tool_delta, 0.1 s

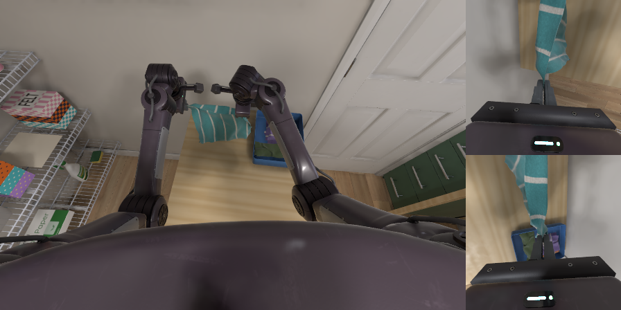R 39 532 488, 4 93 37, 9 -37 92, 2. L -183 533 510, 4 93 37, -9 37 -92, 2. Base. Camera 1589, 0 87 49, 100 0 0

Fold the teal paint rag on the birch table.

R500500500500500500498 L500500500500500500498 B500500500
